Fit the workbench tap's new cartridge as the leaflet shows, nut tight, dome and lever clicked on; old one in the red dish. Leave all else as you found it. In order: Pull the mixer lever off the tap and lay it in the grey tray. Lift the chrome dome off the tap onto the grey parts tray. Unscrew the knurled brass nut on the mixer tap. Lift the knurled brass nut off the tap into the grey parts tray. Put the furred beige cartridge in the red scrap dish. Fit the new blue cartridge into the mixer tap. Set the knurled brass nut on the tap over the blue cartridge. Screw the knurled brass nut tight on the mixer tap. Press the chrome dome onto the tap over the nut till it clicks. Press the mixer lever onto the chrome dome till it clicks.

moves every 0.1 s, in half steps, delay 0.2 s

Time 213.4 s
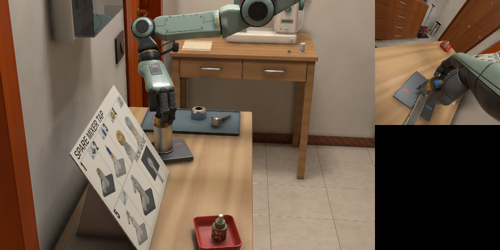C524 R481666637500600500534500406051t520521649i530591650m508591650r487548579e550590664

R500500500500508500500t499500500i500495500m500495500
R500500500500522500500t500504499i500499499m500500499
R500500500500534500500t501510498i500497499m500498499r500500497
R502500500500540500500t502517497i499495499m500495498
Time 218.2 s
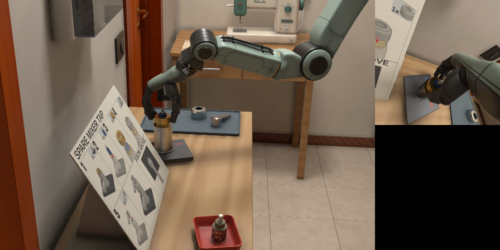C524 R481666637500600501410500544050t520521649i530590650m508591650r487548574e591627650

R500500500498436500500
R500500500498436500500
R500500502498438500500
R500502502498438500500
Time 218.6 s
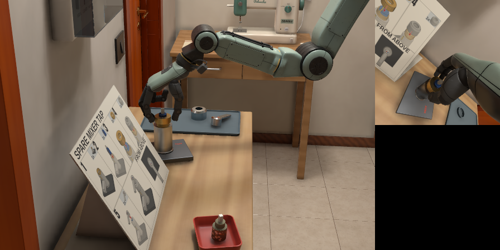C524 R481666636500600501401500489050t520521649i530591650m508591650r487548580e593629656

R500502500498436500500
R500500500498434500500
R500500502498432498500
R500500500498430498500
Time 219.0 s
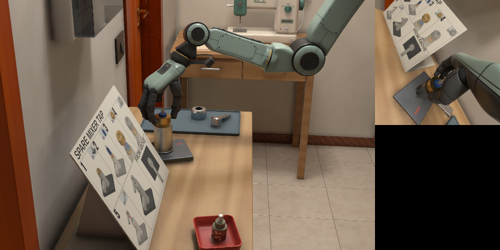C524 R481666636499600501418500443050t520521649i530591650m508591650r487548580e589627661

R500500500498430498500
R500500500498430498500
R500498500498428498500
R500498500498436498500
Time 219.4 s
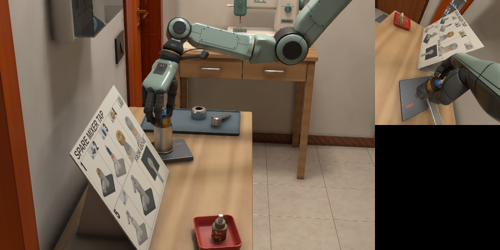C524 R481666637499600501458500409050t520521649i530591650m508591650r487548580e577620665

R500498500498448498500
R500498500500452498500
R500498500500452498500
R500498500500458498500
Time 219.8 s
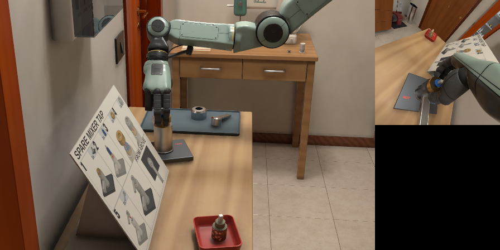C524 R481667637499600500504500400050t520521649i530591650m508591650r487548580e562607666

R500498500500466500500
R500498500500480500500
hold
hold
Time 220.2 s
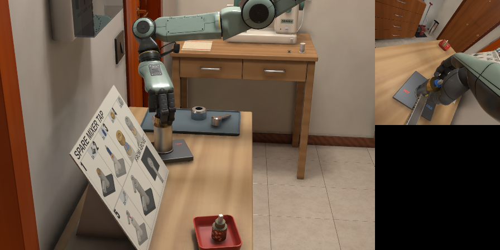C524 R481666636500600499533500406050t520521649i530591650m508591650r487548580e551592664

hold
Rt500505499i500497500m500497500
R500500500500502500500t500506499i500495500m500495500
R500500500500504500500
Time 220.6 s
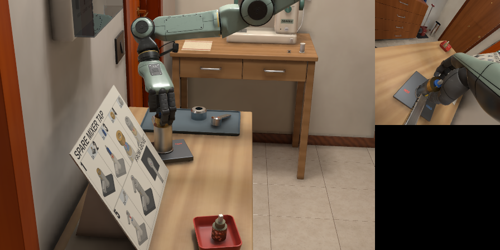C524 R481666637500600500534500406050t520521649i530591650m508591650r487548580e549590664

R502500500500508500500t499500500i501500500m500501500
R502500500500522500500t500505500i500499500m500500499r500500499
R500500500500534500500t501510498i499496499m500497499r500500497
R502500500500540500500t502515497i499493498m500493498r500500496
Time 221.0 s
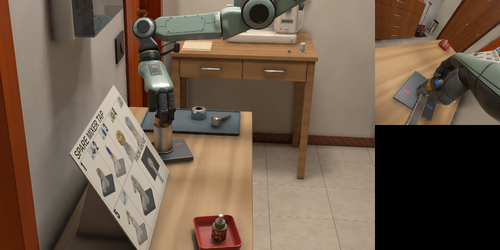C524 R481666637500600500528500404045t519524649i531587650m508588650r487548580e551592664

R502500498500542500500i499494499m500494499
R500500498500546500500t502515498i499492499m500493499r500500497
R500498498500556500500r500500497
R500500498500564502500r500500497
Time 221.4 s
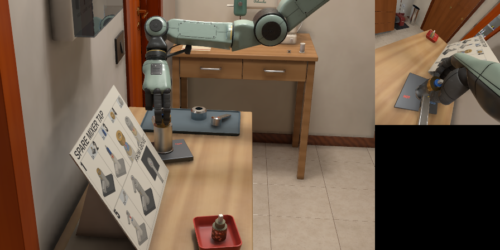C524 R481666637501600500497500400041t519526648i531586650m508586649r487548576e561605666

R500500498500570502500t502515497r500501497
R500500498500572500500t502514497i499494499m500495499r500501497
R500500498500572500500t502513498r500501497
R500500498500570502500t502512498i500495499r500501497
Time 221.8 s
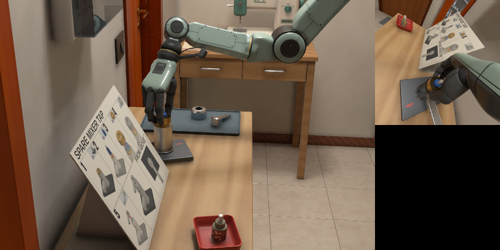C524 R481666637500600500455500410041t519526649i531586650m508586650r487549572e575618665

R500500498502568502500m500495499
R500500498502568500500r500501498
R500500498502566500500t502511498r500502499
R500500500502564500500m499496498
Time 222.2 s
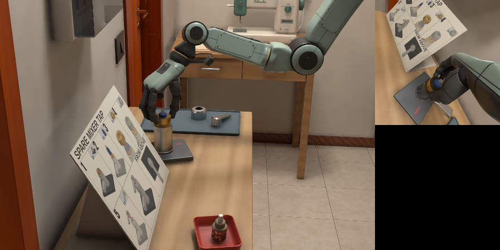C524 R481666637500600500412500452041t518526649i531586650m508586650r487550569e588627662

R500500500502564500500
R500500498502564500500
R500500498502564500500t502512498i499494499m500495499
R498500500502564500500t502514497i499493498m500493498
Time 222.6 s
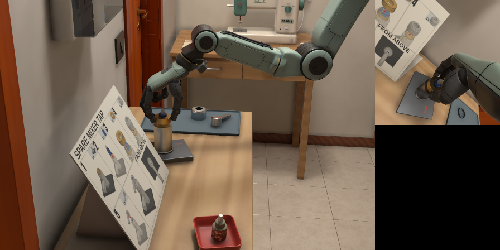C524 R481666637500600499400500494041t519526649i531586650m508586649r487552568e593629657

R498500500502566500500
R498498500502568500500t502516497i499492499m500492499
R498498500502570498500
R498498500502572498500
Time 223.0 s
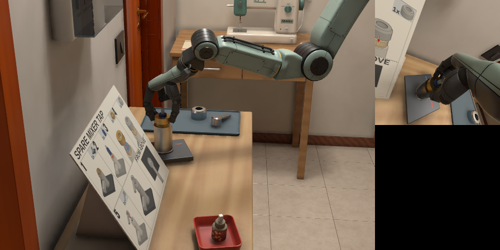C524 R481666637499600499413500549041t519526649i531586650m508586649r487552568e591628651

R498500500502576498500
R500500500500574498500t502513498i499494499m500495498
R500500500500570498500t502511498i499495499
R500500500502568498500t502510499i499496499m500496499
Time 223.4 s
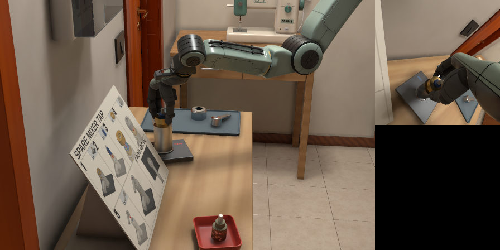C524 R481666637499600499446500584040t519526649i531585650m508585650r487552568e581620643

R500498500500556498500t502509498
R500498500501542496500t502510498
R500498500500524498500i499495499
R500498500t502513498i499494499m500495498
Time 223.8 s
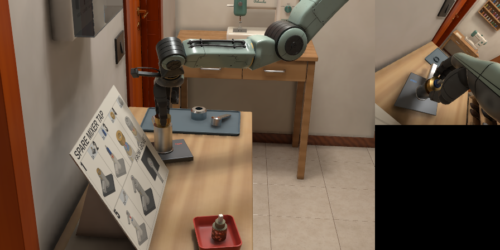C524 R481666637499600500493500600041t519526649i531586650m508586650r487552568e568608637

Rt502515498i499493499m500494498
Rt502515497
Rt502512498i499494499m500495499
R500500500500496498500t501504499i500498499m500498499
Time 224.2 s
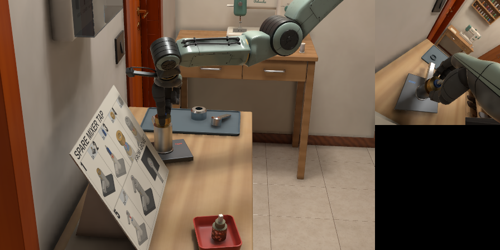C524 R481666636499600500503500600041t519526649i531586650m508586650r487552568e565604636

R500500502500490498500t500499500i500501500m500501500
R500500500500488500500
R500500500500484502500t500499500i500501500m500501500
R500500500500466500500i500501500m500501500
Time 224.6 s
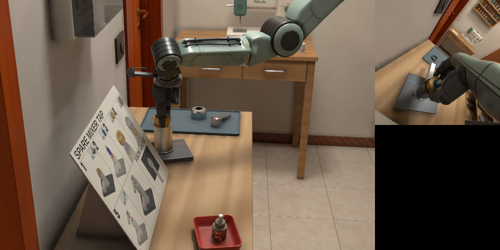C524 R481666637500600500499500600043t519524649i531587650m508586650r487552568e565605637

R500500500500446500500t500497500i500503500m500503500
R502500500500436500500t499496500i500503500m500504500
R502502502500430500500
R502502502500424502500t500499500m500501500r500498505
